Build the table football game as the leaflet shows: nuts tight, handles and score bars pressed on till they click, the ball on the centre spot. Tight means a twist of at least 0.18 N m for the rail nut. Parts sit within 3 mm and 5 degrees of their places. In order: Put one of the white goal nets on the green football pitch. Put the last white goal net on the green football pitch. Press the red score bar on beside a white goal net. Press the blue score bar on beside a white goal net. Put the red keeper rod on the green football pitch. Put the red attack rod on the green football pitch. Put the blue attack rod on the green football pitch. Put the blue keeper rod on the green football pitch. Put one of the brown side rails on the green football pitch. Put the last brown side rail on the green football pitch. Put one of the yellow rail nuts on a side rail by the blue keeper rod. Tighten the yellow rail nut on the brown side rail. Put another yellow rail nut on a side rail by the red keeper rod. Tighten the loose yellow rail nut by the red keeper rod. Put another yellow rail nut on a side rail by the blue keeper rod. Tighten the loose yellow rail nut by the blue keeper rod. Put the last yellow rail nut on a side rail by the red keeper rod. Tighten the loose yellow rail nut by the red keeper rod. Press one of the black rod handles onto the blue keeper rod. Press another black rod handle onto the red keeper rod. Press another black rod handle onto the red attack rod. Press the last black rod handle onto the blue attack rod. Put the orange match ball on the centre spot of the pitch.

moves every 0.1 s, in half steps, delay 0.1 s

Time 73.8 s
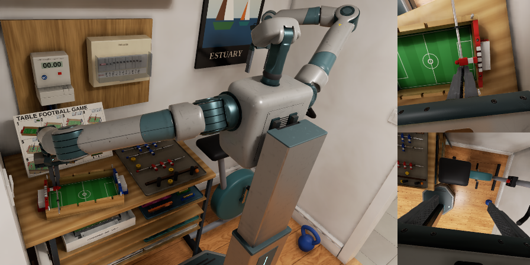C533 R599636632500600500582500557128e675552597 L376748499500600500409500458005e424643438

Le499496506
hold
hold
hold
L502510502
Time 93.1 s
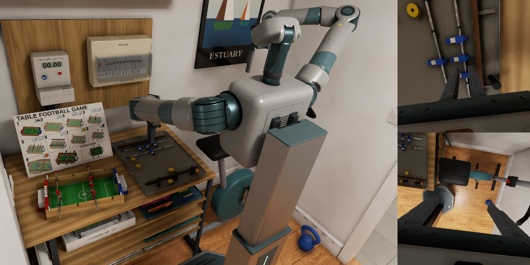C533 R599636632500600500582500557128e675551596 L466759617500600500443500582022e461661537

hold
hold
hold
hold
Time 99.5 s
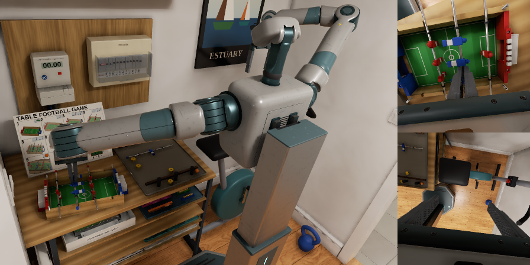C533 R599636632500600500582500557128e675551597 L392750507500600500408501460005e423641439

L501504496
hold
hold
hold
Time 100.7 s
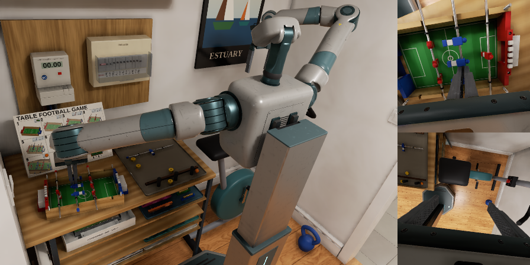C533 R599636632500600500582500557128e675551597 L392751507500600500409500459005e424642439

hold
hold
hold
hold
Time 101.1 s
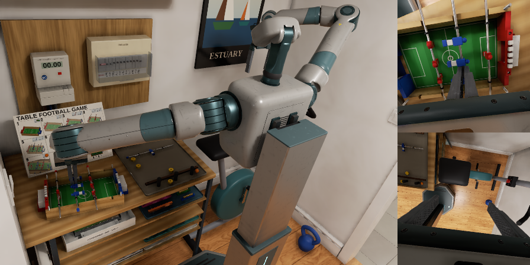C533 R599636632500600500582500557128e675551597 L392751507500600500409500459005e424642439

L504502497502500500500
L506508497
L508514497
L506516497
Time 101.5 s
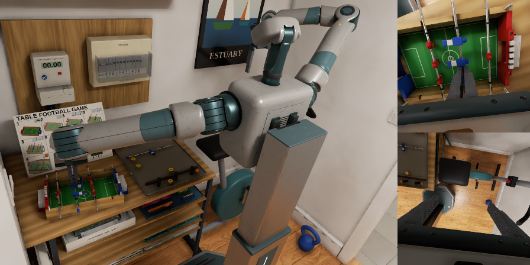C533 R599636632500600500582500557128e675551597 L393752507500600501409500459005e424642439

L504516499
L502516500500500500515
L502510500500500500512
hold
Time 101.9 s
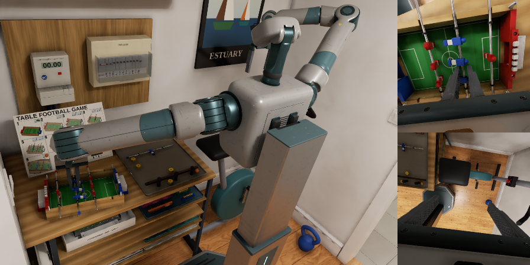C533 R599636632500600500582500557128e675551597 L393755507500600501409501459020e424643439

hold
hold
hold
hold
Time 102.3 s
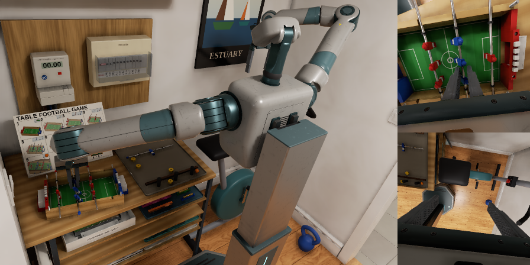C533 R599636632500600500582500557128e675551597 L393756506500600501409501459017e424644440

hold
hold
hold
hold
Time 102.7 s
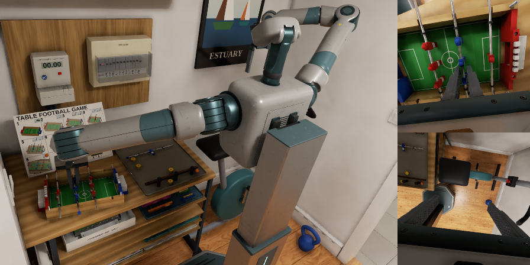C533 R599636632500600500582500557128e675551597 L393756507500600501409501459017e424644440

hold
hold
hold
hold
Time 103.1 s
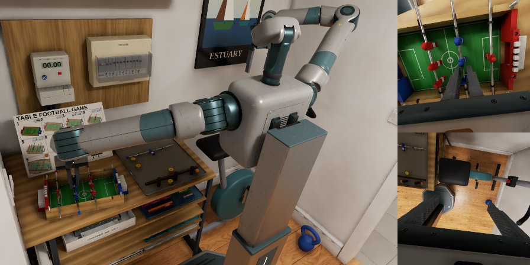C533 R599636632500600500582500557128e675551597 L393756507500600501409501459017e424644440

L502482500
L502466500
L502444500
L507434503500502500500
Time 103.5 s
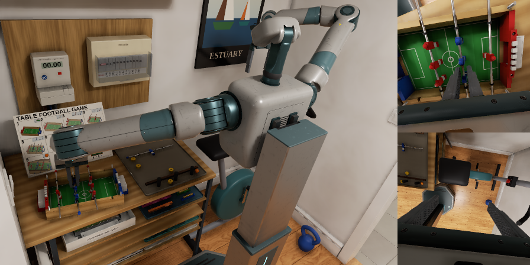C533 R599636632500600500582500557128e675551597 L393754507500600501409501459017e424643439

L521436519500510500500
L541448542500520500500e492482515
L566464571500532500500
L586476596500540500500
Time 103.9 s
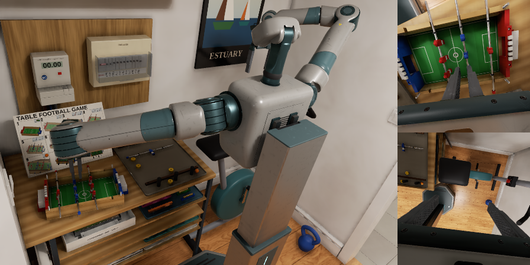C533 R599636632500600500582500557128e675551597 L397743511500600501406500465017e423639437

L602486612500546500500
L609494619500550500505
L610500623500552500500
L612504622500552500500e499530613
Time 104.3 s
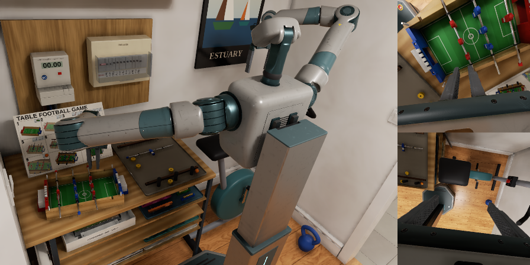C533 R599636632500600500582500557128e675552597 L412741529500600501400500491022e422641448

L612506622500552500500e503526625
L610510623500552500500
L608512623500552500500
L610514623500552500500
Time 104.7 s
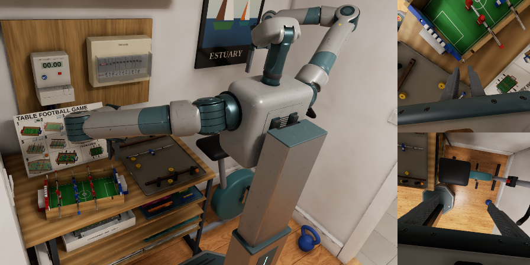C533 R599636632500600500582500557128e675552597 L428743547500600501401500517022e422646466

L608516623502552500500
L608518623502552500500
L606522621502550500500e550526638
L606524621502550502500
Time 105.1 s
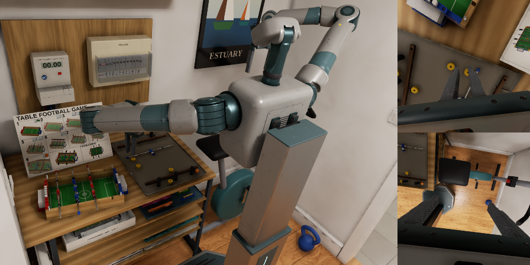C533 R599636632500600500582500557128e675552596 L445746567501600500411500545022e427651488

L604528624502550502500
L602532622502550502500
L593536615502546500500
L581538603502540500500
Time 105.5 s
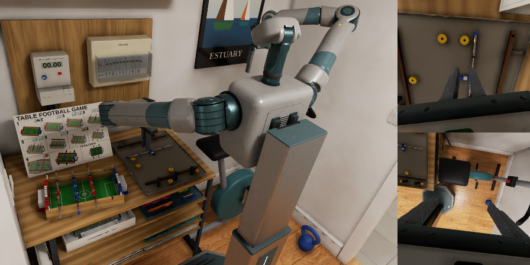C533 R599636632500600500582500557128e675552596 L464751590500600500429500571022e437656510

L557538578502530500500
L534534551502518502500
L514522526502510502500
hold
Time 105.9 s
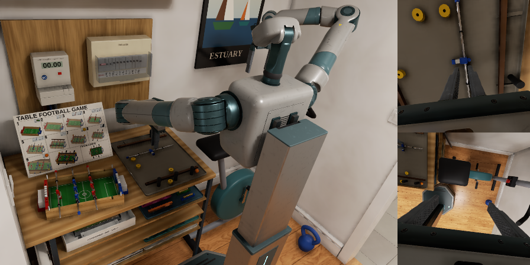C533 R599636632500600500582500557128e675552596 L473758603501600500442500581022e449660525

hold
hold
hold
hold
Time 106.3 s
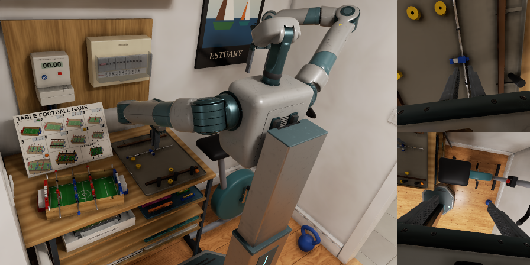C533 R599636632500600500582500557128e675551596 L474758604500600501443500582022e451661527

hold
hold
L499498494
L497498494
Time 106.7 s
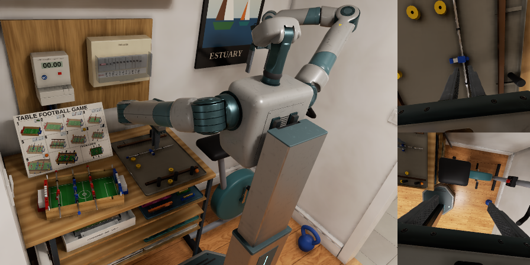C533 R599636632500600500582500557128e675552596 L474758604500600501443499582022e451661527

hold
hold
hold
hold
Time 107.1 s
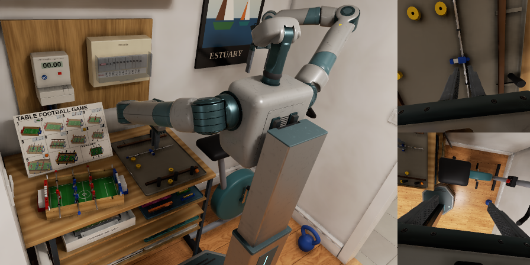C533 R599636632500600500582500557128e675552596 L473758604500600501443499582022e451661526

hold
hold
hold
hold
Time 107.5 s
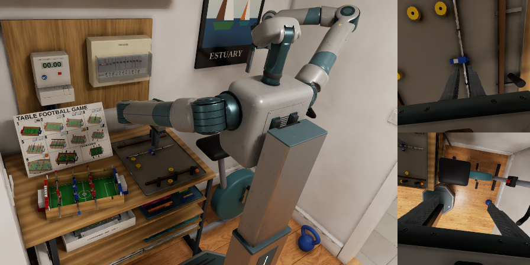C533 R599636632500600500582500557128e675552596 L473758604500600501443499582022e450661526

hold
hold
hold
hold
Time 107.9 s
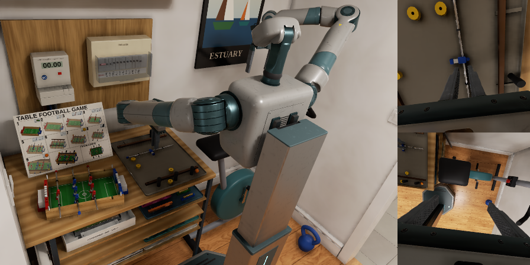C533 R599636632500600500582500557128e675552596 L473758604500600501443499582022e450661526

L502506500
L502516502498500500500e516504514
L502526502
L500530500
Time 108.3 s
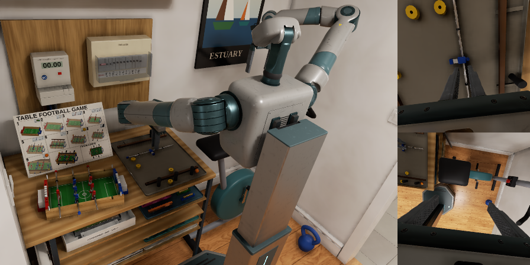C533 R599636632500600500582500557128e675552596 L474760604500600500443500582022e451662527

L498528498
L500524498
L500516498
hold
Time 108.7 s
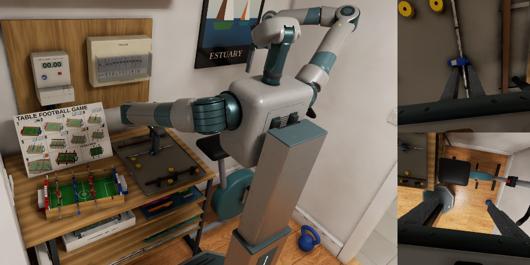C533 R599636632500600500582500557128e675552596 L474765605500600500443500582022e454664528

hold
L499498496502500500478
hold
hold
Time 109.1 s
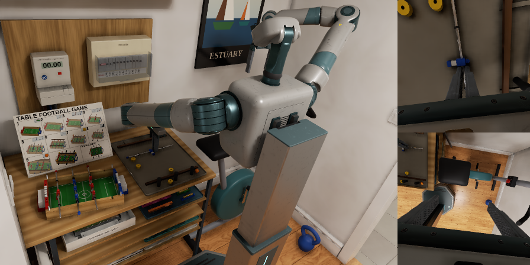C533 R599636632500600500582500557128e675552596 L474766605500600500443500582008e454665528

hold
hold
hold
hold
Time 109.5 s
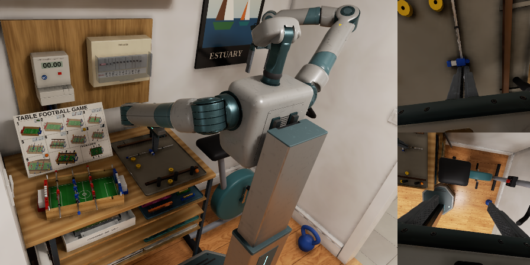C533 R599636632500600500582500557128e675552596 L473766604500600500443500582005e454665528

hold
hold
hold
hold
